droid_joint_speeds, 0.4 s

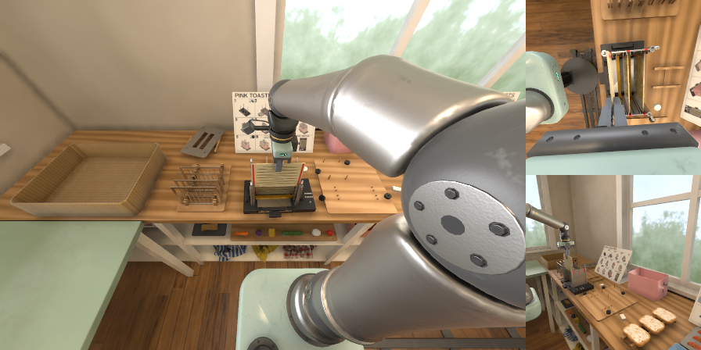R joints 19 -4 33 118 3 65 -79, 387 100 1067, 0 1 -100, 100 3 0, 2. Torso joints 474. Base. Camera 9 150 1481, 64 0 -77, 0 -100 0

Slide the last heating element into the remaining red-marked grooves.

[-0.03, 0.12, 0.02, 0.18, -0.07, -0.28, 0.07, 1.00, 0.000, 0.000, 0.000, 0.000]
